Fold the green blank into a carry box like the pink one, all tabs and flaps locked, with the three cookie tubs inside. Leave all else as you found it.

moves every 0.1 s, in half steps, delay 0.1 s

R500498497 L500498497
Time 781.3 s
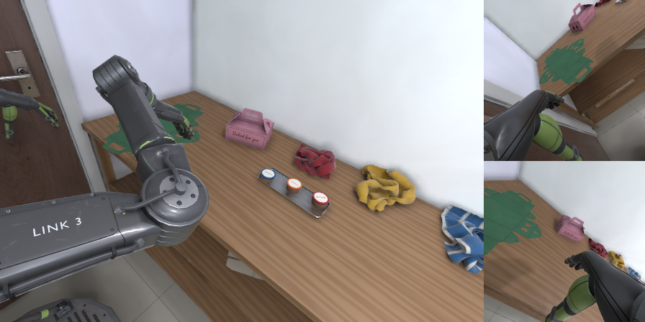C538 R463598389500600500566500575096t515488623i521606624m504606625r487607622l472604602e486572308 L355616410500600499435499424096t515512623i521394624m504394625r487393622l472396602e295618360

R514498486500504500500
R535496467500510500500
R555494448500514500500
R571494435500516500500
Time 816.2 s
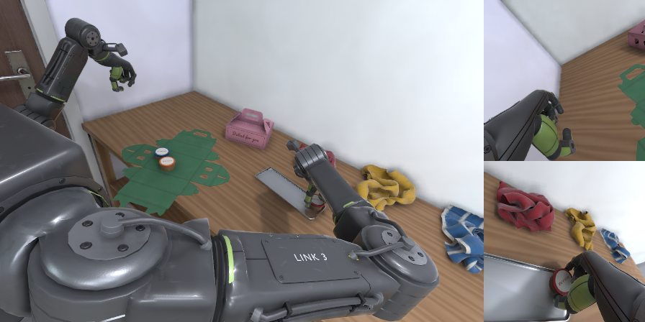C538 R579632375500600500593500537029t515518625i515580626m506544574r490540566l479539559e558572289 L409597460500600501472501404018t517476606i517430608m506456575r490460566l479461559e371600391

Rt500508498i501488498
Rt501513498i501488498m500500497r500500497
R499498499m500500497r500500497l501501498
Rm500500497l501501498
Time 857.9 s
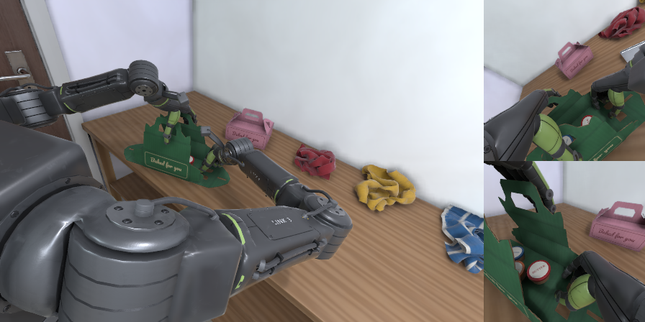C538 R488635408445583505513503599014t515527625i515569626m507543574r490540566l478539560e548586316 L467607413500600499453499412096t515508623i521386618m504394624r488390620l471389598e383583384

R504480487506510517500i500498500 L492502500506502497500t500487502i500506502m500505501r500502501l500501501
R501478487506510517500i500496500 L490498499506502497500t500491501i500504501m500504500l500502502
R500478489506510517500 L489500500506502497500t500492501i500504502m500503501r500502501
R498480490505510515500 Lt500487502i500508504m500511500r500504500l500503502
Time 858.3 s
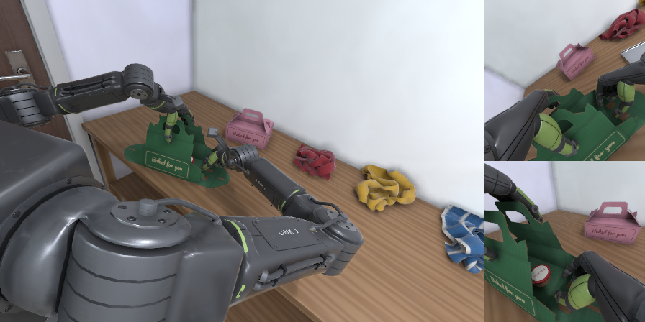C538 R489631406435575513520501598014t515527625i514568626m507543574r490540566l478539560e551588310 L465608413502600504451504413080t516492625i521393621m504400626r488393621l472391599e379583384

R493482490505510515500i500499499 L496500499501500499500t500485501i500513506r500510500l500504502
R489486495506510517500 Lt500486500i500513505m500509499l500503502
R482494499506510517500 L499498499t501485496i500514504m500509499r500511500l500501500
R479496502506508517500 Lt501488496i500511502m500508499
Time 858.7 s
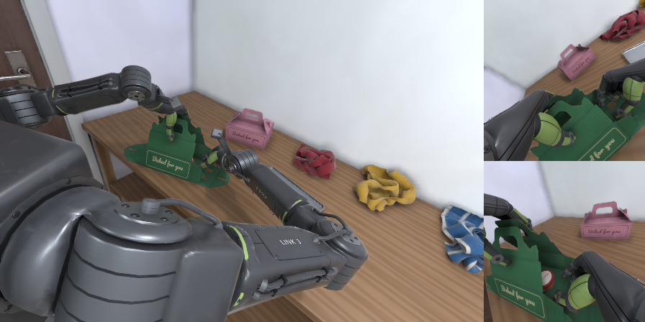C538 R487627405428566521528500596013t515527625i515566625m507543574r490540566l478539560e552590305 L465608413503600505451505413053t516477627i521406627m504411625r488402621l472395601e378584384

R477500503506508517500 Lt502478490i500523496m500522497r500516500
R486500503503508511500 Lt500491496i500515497m500517499r500519500l500499500
Lt499502499i500505497m500510499l500499500
Lt499506503i500500499m500507501r500515500l500499500
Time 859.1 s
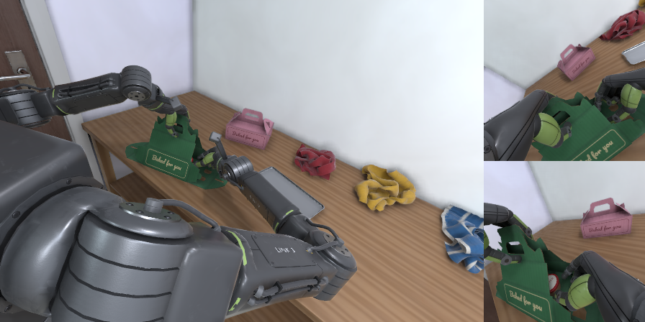C538 R484627406423557527533500594013t515527625i515566625m507543574r490540566l478539560e549596304 L465608413503600505451505413018t517461620i521427625m504430624r488421622l472394601e378584384

Lt499504502i500501500m500505501
Lt501490498i500507499m500506500l500501501
Lt501487496l500502502
Lt501486496i500507499m500505499r500503500
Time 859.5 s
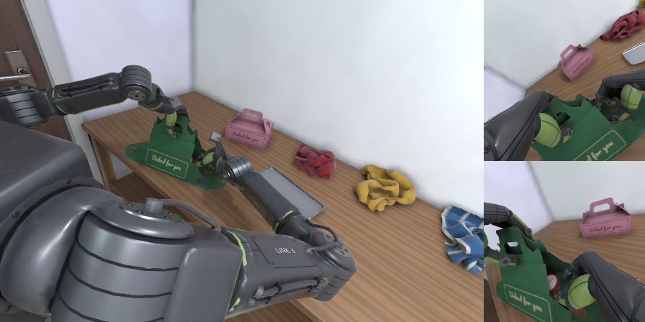C538 R484627406423558527533500594013t515527625i515566625m507543574r490540566l478539560e549596303 L465608413503600505451505413021t516466622i521427625m504433626r488432622l472393601e378583384

Lt501491497i500505499m500507498r500504500
Lt500495498m500507498l500499499
Lt500494498i500504499m500508498r500503500
Lt500493498i500504500
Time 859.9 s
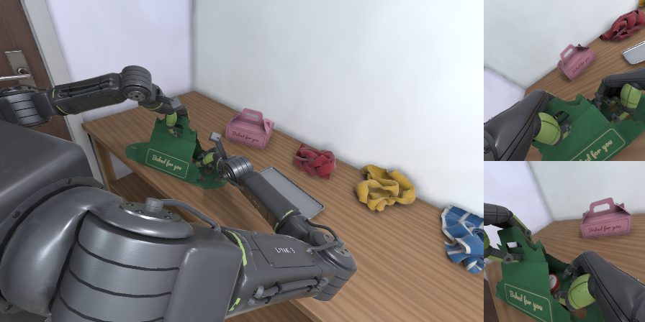C538 R484627406423558527533500594012t515528625i515566625m507543574r490540566l478539560e549596304 L465609413503600505451505413007t516458620i521434623m504436625r488436622l472395602e378584384

Lt501492497l500499499
Lt501490496i500504499m500507498r500502500
Ri500500501 Lt501489496i500505499m500507498r500503500
Rt501499500 Lt501489496i500505499m501508498
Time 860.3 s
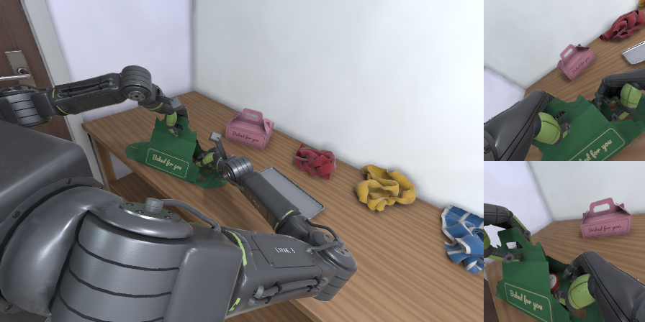C538 R484627406423558527533500594012t515528625i515566625m507543574r490540566l478539560e549596303 L465609413503600505451505413001t516455620i521438623m504440625r488438622l472394601e378584384

Lt501490496i500504499m501508497r500502500
L499496499t501489495i500505498m501509496r500502500
Lt502488494i500506498m500510495
R494498497500502500500t500492499i500507499 L497496497t502487494
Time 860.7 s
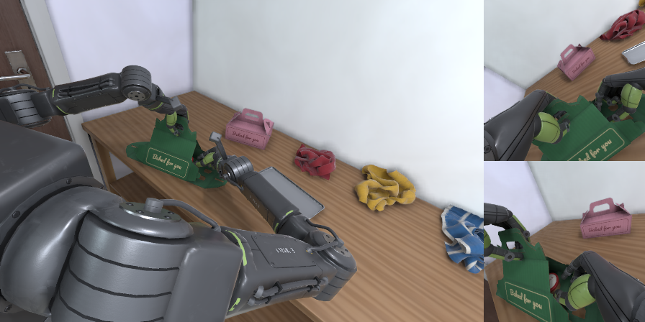C538 R484627406423558527533500594012t515528624i515566626m507543574r490540566l478539560e549596303 L465608413503600505451505413000t516454620i521440623m504441625r488441622l472394601e378583384

R489498495500508500500t500477499i501522499 Lt502486493i500506498m500511495
R484496493500514500500t500466498i501533498 L497498494t502485493i500506498l500500501
Rt501467497i502532496 L496498493t502484492i500507498m501511495r500501500
R496496499503504500500t502474496i502526495 L497500492t503482491m501512495
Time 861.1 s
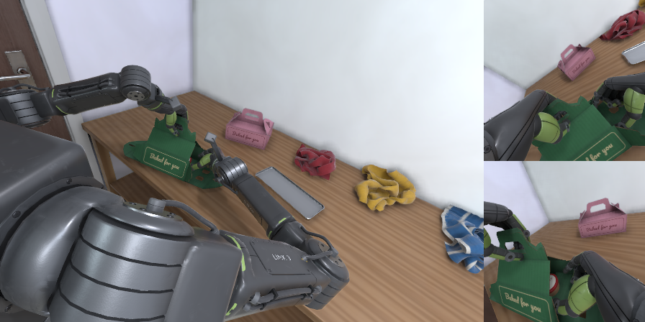C538 R482627405425558532539501592042t514508624i516585626m507543574r490540566l478539560e547600302 L465608413503600505451506413000t516455621i521441623m503442625r488442622l472393601e378583384

R497496500t503481496i501520495 L498500493t503480490i499508497m502513494l500502501
R497498500500500500500t503486497i500517497 L498502493r500501500l500503502
R497498500i499516497 L496502493i499510496l500502501
Rt505490498 L496502493t502482491l501500500
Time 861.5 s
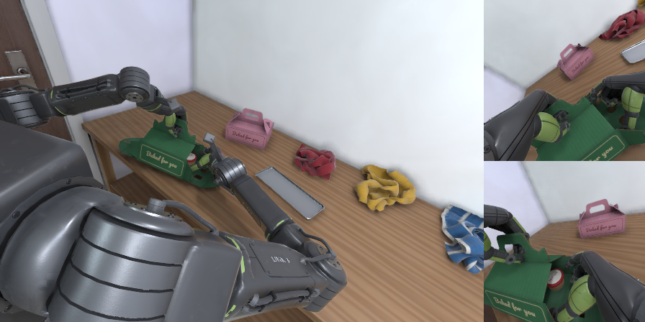C538 R482627406425557533540500592056t514497623i517593624m507543574r490540566l478539560e546602301 L464609412502600505451506413000t516453621i520441623m505443624r488443622l472396602e377584384

Rt505492498i498514497 L497504492l500502501
Rt504494498 L497506492l500503501
Rt503495498i497513498 L498510493
Rt503494498i497512498 L500514494l500503502
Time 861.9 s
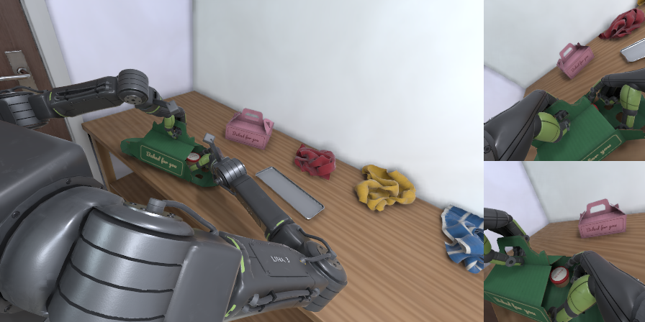C538 R482627405425557532539500592056t515498622i516595625m507543574r490540566l478539560e546601301 L464610411503600505451506413000t516453621i520441623m505443624r488443622l472401605e377585384

Rt502498501i499500500 L498518496m500513494l500503502
Rt502511503i501485501m500500498r500501498l501501498 L498522496
Rt502525502i503471499m500500497r500500497 L500524497
Rt502538498i504461495m500500497r500500497l501500497 L500524497m499513494r500501500l500503501
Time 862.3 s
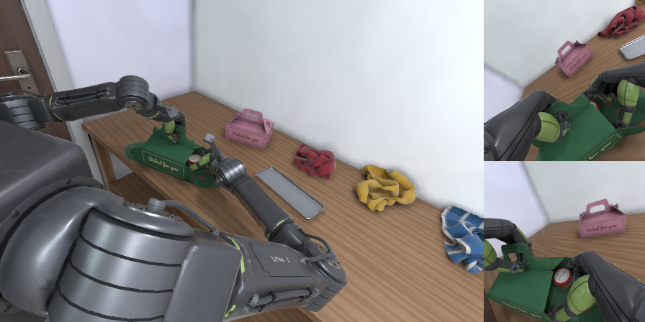C538 R482627406425557533540500592053t515500623i514593626m507543574r490540566l479539559e546601301 L464613411503600505451506413000t516454621i520441623m506443624r488443622l472406607e376587383

Rt499494499i500509499m500500502r500500502l500500501 L500524497
Rt499481500r500500502 L499520499t502487494i500506498m500508496
Rl500500502 Lt501497499i500501500m501502500r500499500l500497499
Lt501501500i500498500m501498501r500498500l500494498
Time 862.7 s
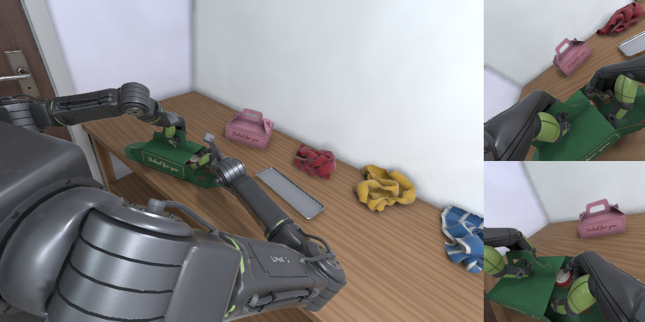C538 R482627406425557533540500592043t515507625i516587626m507543574r490540566l479539559e546602302 L464618411503600505451506413000t516455622i520442623m504444623r488444622l473411609e376589382

Lt500502500i500497500m501497501r500496500l500496499
Lr500497500l500499500
Ll500504501
Li500502500m500498500l500507501
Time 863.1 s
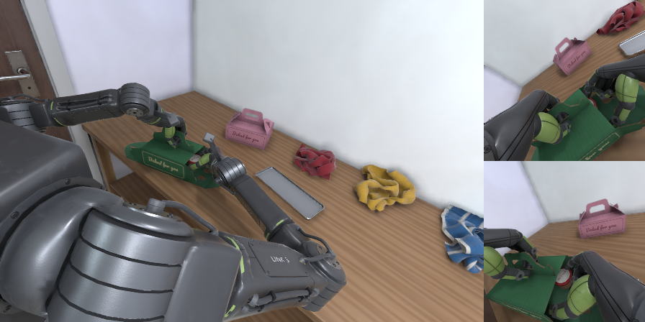C538 R482627406425557533540500592051t515501625i515591625m507543574r490540566l479539559e546602302 L464618411503600505451506413001t516457622i520439623m505442624r488440622l472407608e375589382

Li500505500l501510501
L500502497l501511500
Ll499505499
L499502499t499510503i501494502m499502502r500505500l499500499
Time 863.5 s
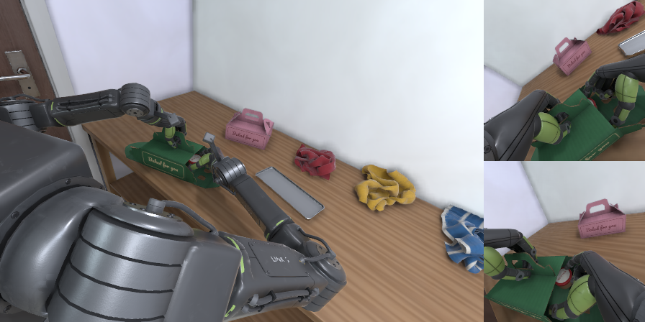C538 R482627406425557533540500592051t515501625i515591625m507543574r490540566l479539559e546602302 L464618411503600505451506413001t516457622i520442624m506440624r488440622l473421610e376589382

Ll500501499
L497504497t499508502m499503500r500506500l500503500
Lm499505500r500506500l500504500
Lm499506500l500505500
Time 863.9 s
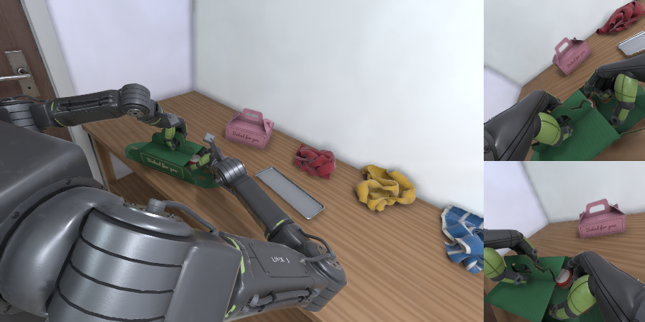C538 R482627406425557533540500592051t515501625i515591625m507543574r490540566l479539559e546602302 L464618411503600505451506413011t516466624i521436626m504442625r488445622l472423609e376589382

Lr500501499
L497500500t500499500i500502500m500500499r500499499l500508500
Lt501485495i500509497m501502498l500517500
Lt503472488i499516494m501505496r500501499l500516500
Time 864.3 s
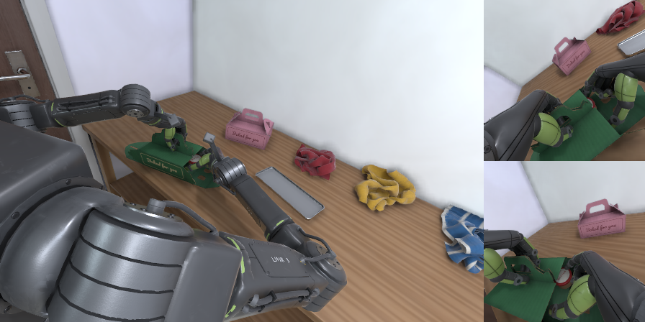C538 R482627406425557533540500592051t515501625i515591625m507543574r490540566l479539559e546602302 L464619411503600505451505413010t515466624i521436626m504447625r488448621l472428609e376589382

Lt504468484i499518493m501508496r500504498
Lt503475487i499511496m500510495
L499500499i500511496m500511495r501504498
R506498494t500508500i500491500 L499500499501500499500m500512495l500501500
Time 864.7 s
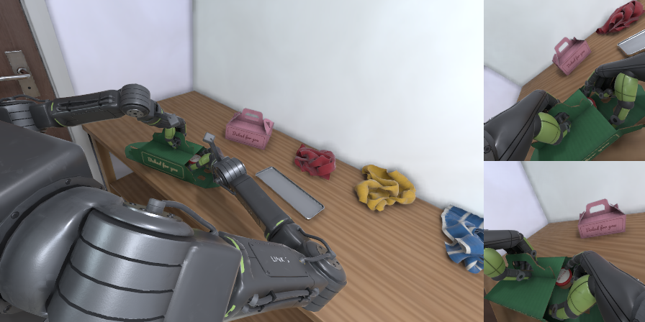C538 R482627406425557533540500592051t515501625i515591625m507543574r490540566l479539559e546602302 L464618411503600505451506413000t516457621i520444623m504447624r487447621l472444609e376589382

R529498484t500511500i500487500 L499500499510500496500t503475487i500512495l500502500
R552496475t500511500i500488500 L499498501518500493500i499513495m502512495
R560496472t500510500i500488500 L499498501520498491500
R559496473t500510500i500488500 L499492501518498493500
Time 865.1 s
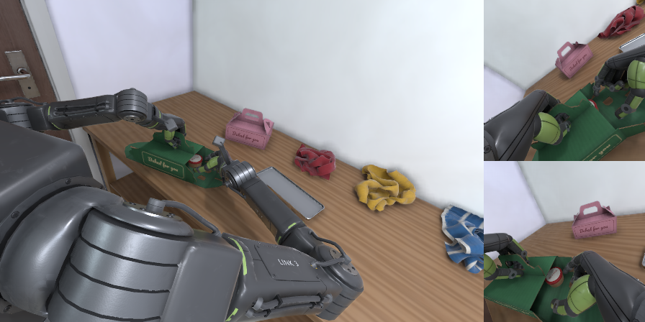C538 R490627402425558533540500592034t515512625i515579625m507543574r490540566l479539559e550598297 L464618412506599514451515414000t516457622i520445623m503447625r488448621l472446609e374591381

R553498476498500496500t500509500i500489500 L497480500511500494500
R549498478496500490500t500509500i500495500 L496466502
R546498478494498489500t500499500 L496458502500498497500
R549498478496498490500t501510498i501488497m500500498r500500499l500500499 L494458500e499478510
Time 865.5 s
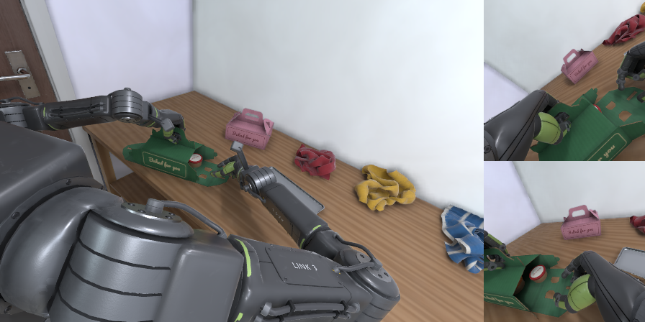C538 R501627397427561532540500592019t515521625i515568625m507543574r490540566l479539559e556589291 L464614412510597520452522415000t516457622i519445624m504448625r488449620l472446609e372591381

R549502478496498490500t500505500i500498500m499500500r500500501l500500501 L494458500500500497500t503474487i501515494m501513493r500501500l500502500
R542508479496498490500t501514497i501489497m500500499r500500499l500500499 L494456500499500499500
R525518488496498490500t499498500i499505501r499500500l501500500 L494454500499500499500
R510526496497500489500t499498501i499504501m500500501l500500501 L496462499500500497500
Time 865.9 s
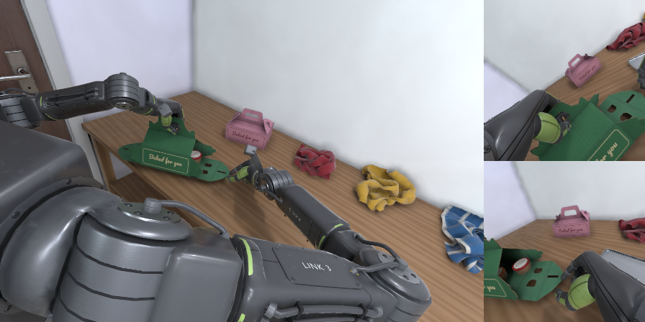C538 R513629393432568528539500592005t516531623i516560624m506543573r490540565l479539559e560582286 L463604412511598519453522415000t517457622i522444624m503449625r488450620l472448609e372586383

R499526499497500489500r500500501l500500501 L496478499
R490520502496500490500t500499501 Lt500474486i498516492r500501500
R476510508
R464502512
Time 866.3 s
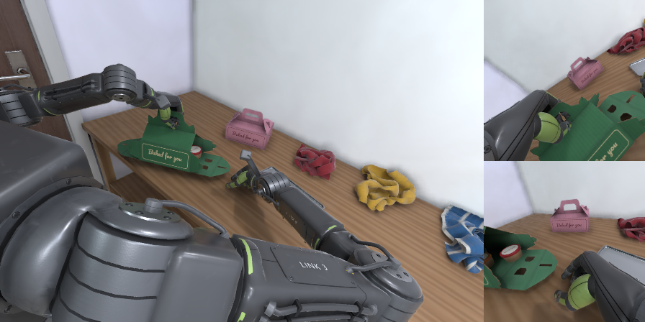C538 R513634393437573527539500592012t515527625i515566625m506543574r490540566l478539560e559583287 L463601413512597519453523415000t517457622i522444624m503449625r488450620l472448609e373584384

R462498514
R466496512 L499502499
R480496506 L499514499m503513493r500502499
L500526497
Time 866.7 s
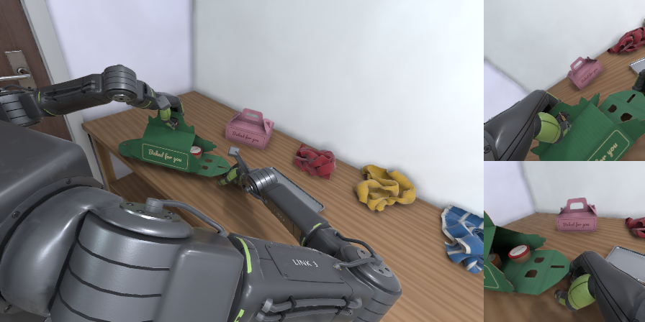C538 R505635396437573526538500592012t515527625i515566625m506543575r490540566l479539560e557588291 L463602413512597519453523415000t517457622i523444624m503449625r488450620l472448609e373584384

L500534497501500501500
L500538497
L503540497t499474486m504513492
L501538499500500503500e500512494
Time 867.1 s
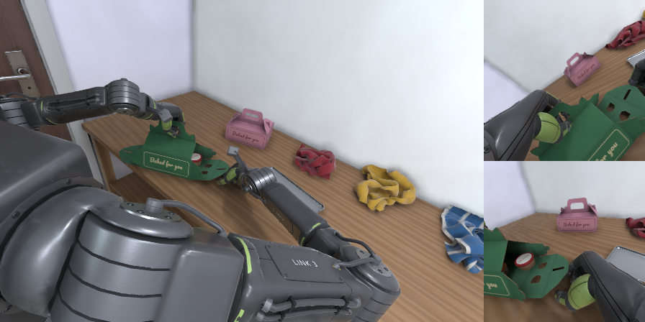C538 R505635396437573526539500592012t515527625i515566625m506543575r490540566l479539560e557588292 L464610412511597520453523415000t517457622i523444624m502450625r488451620l472448609e372588382

L500534497e498508496
L500528497
R496498499 L500522497501500501500
L500514497t498474487i497517492
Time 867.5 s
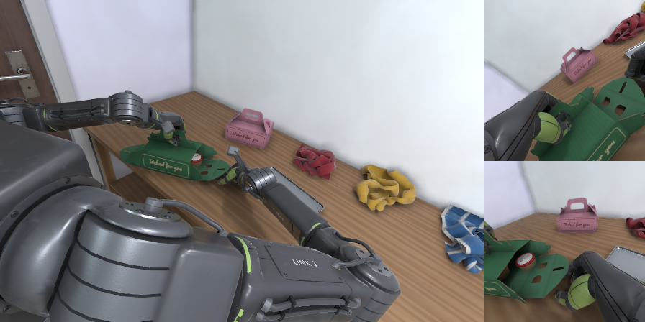C538 R506635396437573526539500592012t515527625i515566625m506543575r490540566l479539560e557588292 L464617412510598520452522415000t517457622i523444624m502450625r488451620l472448609e372591381

hold
hold
L497500500
Lt499475487i502516493m503515491
hold
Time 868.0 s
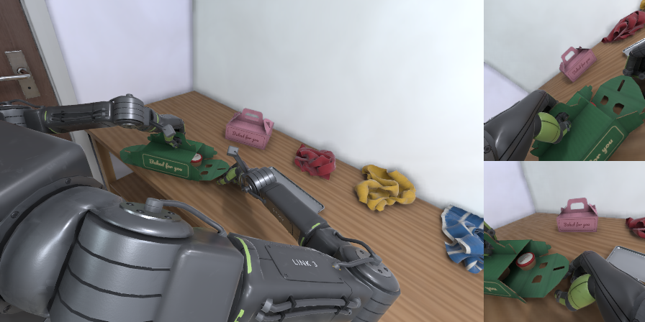C538 R505635396437573526539500592012t515527625i515566625m506543575r490540566l479539560e557588292 L464618412509597520452522415000t516457622i518445624m502449625r488451620l472448609e372592380

R497498500500498500500e496510499
Re490526493 Lt497475487i498517492m501513492r500501500
Re486534489
Re483538489
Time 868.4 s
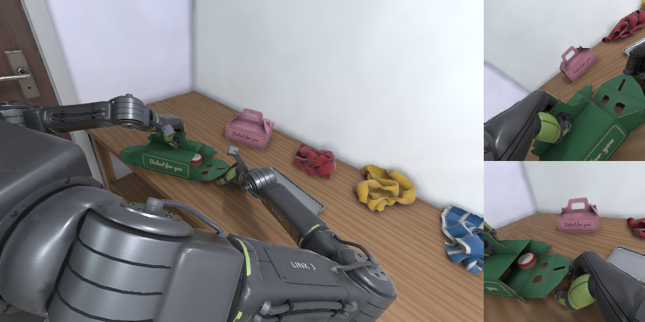C538 R505635396437573526538500593012t515527625i515566625m506543575r490540566l479539560e556591291 L464618412509597520452522415000t517457622i522444624m505449625r488451620l472448609e372592380

Re481538491
Re479538491
Re480532492
R499498499
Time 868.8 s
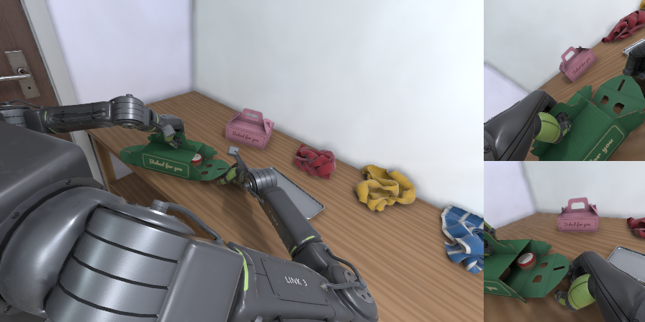C538 R505635396437573526538500593012t515527625i515566625m506543575r490540566l479539560e551599289 L464618412509597520452522415000t516457622i516445624m504449625r488451620l472448609e372592380

hold
Lt496476487m501514491r501502499
hold
hold
R504494510501492501500
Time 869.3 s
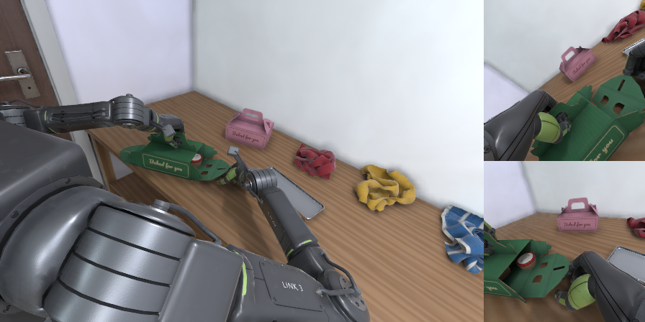C538 R505635396437573526538500593012t515527625i515566625m506543575r490540566l479539560e550601288 L464618412509597520452522415000t516457622i517445624m504449625r488451620l472448609e372592380

R510488524502484504500 L497500497
R515486531503482506500 L498500496
R512484528503482506500 L498500496
R500468517503488511500 Lt495476488i503517492r500501500
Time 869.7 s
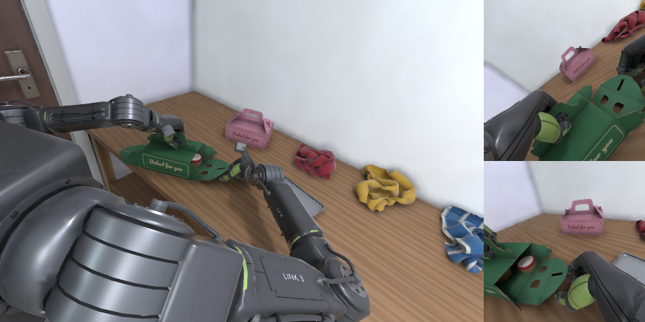C538 R507633400433571520529500596012t515527625i515566625m506543575r490540566l479539560e551598293 L464618412509597520452522415000t516457622i517445624m505449625r488451620l472448609e372592380

R487452507506496517500 L497498497
R477448503506500520500
R469452504505500521500
R462456508505500521500 L499500499
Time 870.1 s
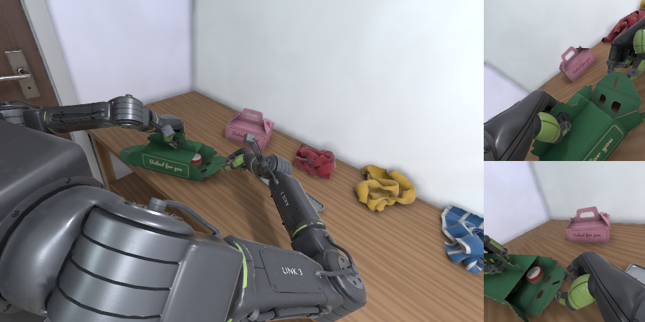C538 R505625403424562519524500597012t515527625i515566625m506543575r490540566l479539560e551598295 L464618411509597520452522415000t516457622i519445624m505449625r488451621l472448609e372592380

R456460511505500521500
R454468511506500520500
R455476510506500520500
R456482508505500518500
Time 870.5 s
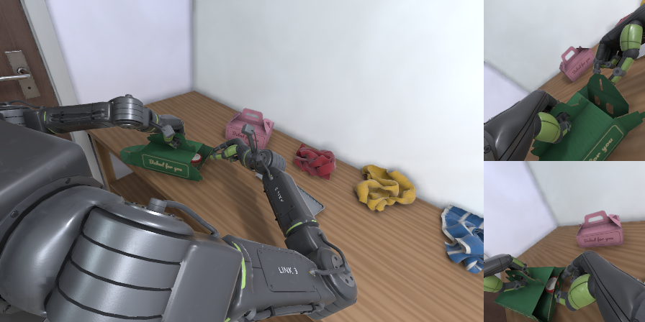C538 R497617405416550520524500597012t515527625i515566625m506543575r490540566l479539560e548600298 L464618411509597520452522415000t516457623i519445624m505449625r488451621l472448609e372592380

R459486508503500517500
R465492508505500515500
R472496506505500515500 Lt494476488i500516492r500502499
R484498502
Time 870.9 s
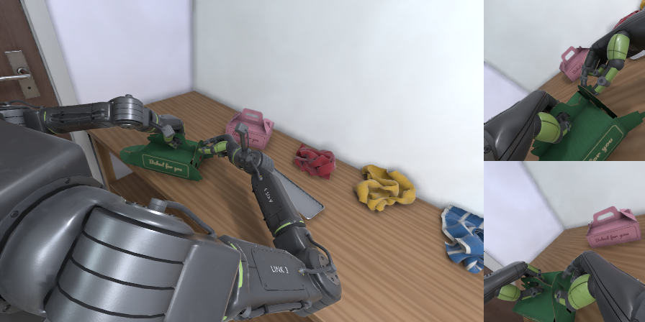C538 R487613407409536522523500597012t515527625i515566625m506543575r490540566l479539560e544605300 L464618411509597520452522415000t516457623i519445624m505449625r488451621l472448609e372592380

R493498499
Lt494477488i502518492m500515491
hold
hold
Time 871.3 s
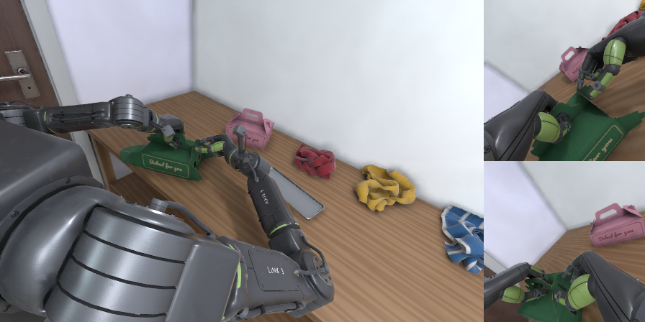C538 R485613408408532522523500597012t515527625i515566625m506543575r490540566l479539560e543606300 L464618411509597520452522415000t516457623i519445624m505449625r488451621l472448609e372592380

R494500500501500501500 Lt492476487i496513494m500514491
R489500500i500501500
R484500502
R480500503 Li498515493
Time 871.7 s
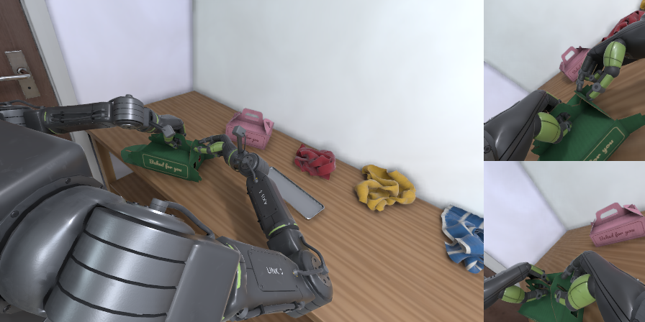C538 R485613408408531522524500597012t515527625i515566625m506543575r490540566l479539560e542607300 L464618411509597520452522415000t517458623i522445624m505449625r488451620l472448609e372592380

R477500503 L497498500500500500500
R477502503 Lt494476488i500516492
R482504502 L499498499
R484506502
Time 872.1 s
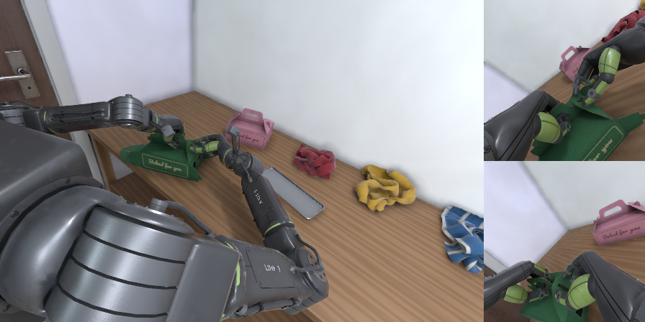C538 R481613409408531523524500597012t515527625i515566625m506543575r490540566l479539560e541608302 L464618411509598520452522415000t516457622i520445624m504449625r488451620l472448609e372592380

R489504500 Li497514493
R492504500499500501500
hold
Li499516493
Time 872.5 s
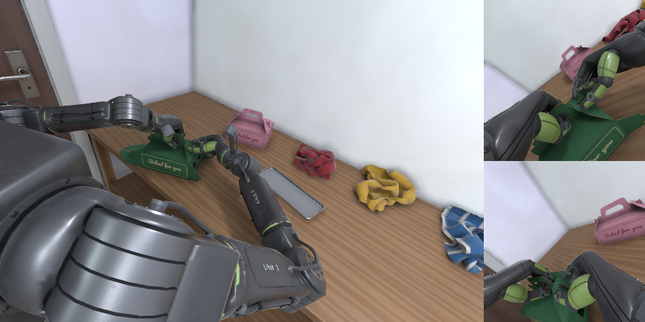C538 R480614409408531523524500597012t515527625i515566625m506543575r490540566l479539560e540608303 L464618412509598520453522415000t516458623i522445624m504449625r488451620l472448609e372592380

R496502499
R518502490498504496500 L501502499
R548502482497510492500 L501506496
R570498479497512489500
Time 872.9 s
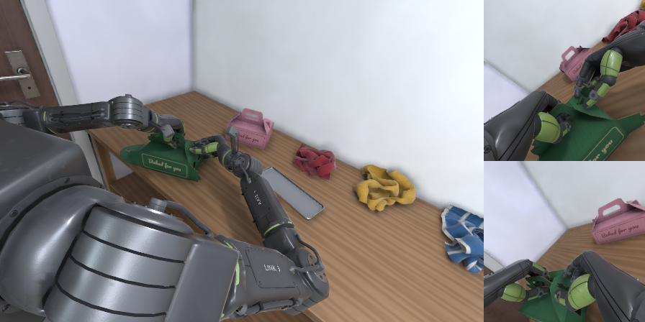C538 R481615409408532523524500597012t515527625i515566625m506543575r490540566l479539560e541607302 L464618412509598520452522415000t516458623i521445624m504449625r488451621l472448609e372592380

R576500481497510489500
R564516503496510490500
R550534529496510490500 L500506497
R529546547497510489500
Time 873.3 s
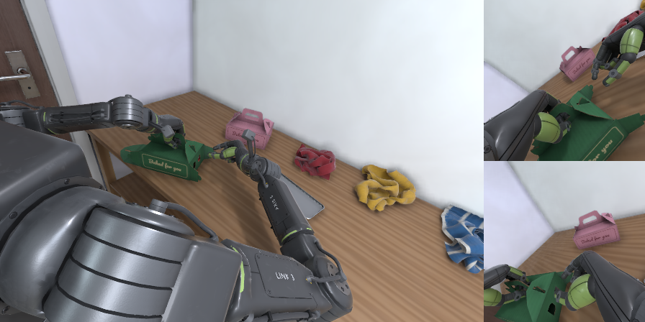C538 R498618407414541530534501594012t515527625i515566625m506543575r490540566l479539560e547603295 L464618411509597520452522415000t516457623i521445624m504449625r488451621l472448609e372592380

R517550555497510489500
R508542549497510489500
R501530537496510490500
R474516527498508493500
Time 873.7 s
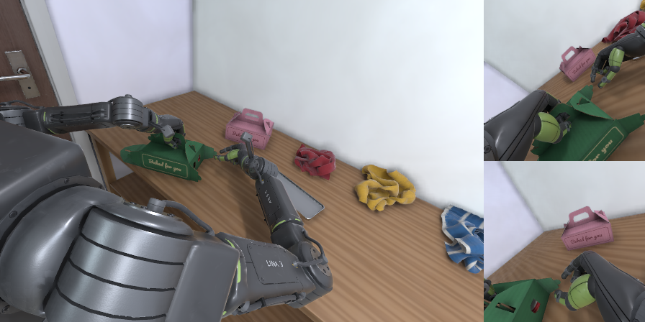C538 R502627417419548534539500592012t515527625i515566625m506543575r490540566l479539560e543605303 L464618411509597520452522415000t516457623i521445624m504449625r488451621l472448609e372592380

R449508515500502497500
R464500488500496500500
R493498463500492500500
R500498453500490500500 Lt495477488i498516492m501515490
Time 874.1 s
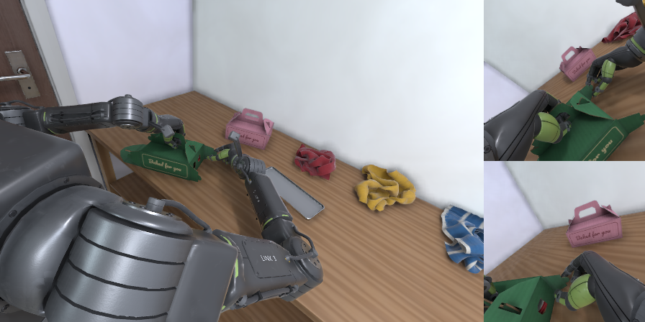C538 R495630419421550535540500592012t515527625i515566625m506543575r490540566l479539560e540607307 L464618411510597520452522415000t516457623i521445624m504449625r488451621l472448609e372592380

R490498455500488500500
R481498462500488500500
R474498469500488500500 Li502518491m502516490r501503499
R468498478500488500500i500499500
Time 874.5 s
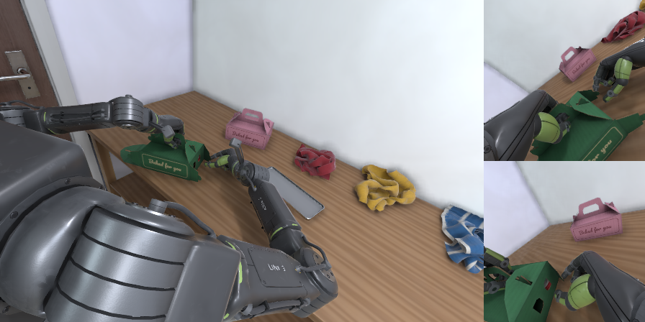C538 R493630410418550528532500595013t515527625i515567625m506543575r490540566l479539560e544605300 L464618411509597520452522415000t515457622i517445624m503449625r488451621l472448609e372592380

R469498487500488500500
R470498491 Li499516492
R476496493
R479498496
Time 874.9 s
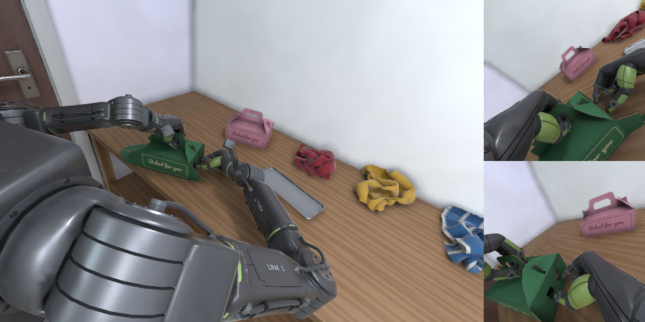C538 R487630407417550523526500597013t515527625i515566626m506543575r490540566l479539560e543606300 L464618412509597520452522415000t516458623i522445624m503450625r489451621l472448609e372592380

R483498500
R489498500
hold
hold
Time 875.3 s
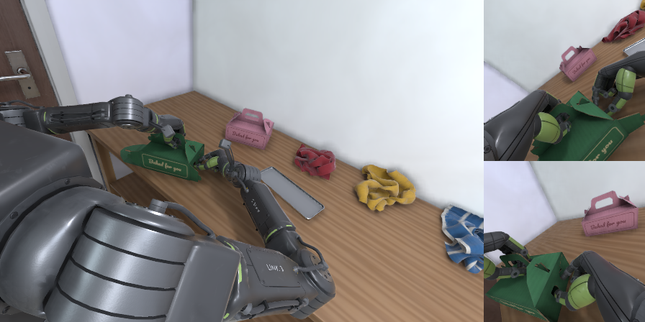C538 R485630407417550523527500596011t515527625i515565625m506543574r490540566l479539560e543606300 L464618412509597520452522415000t516458623i522445624m503449625r489451621l472448609e372592380

R518496493500504500500i500502501
R545492482500508500500i500503501
R561492467500510500500i500501500
R557494455501512501500
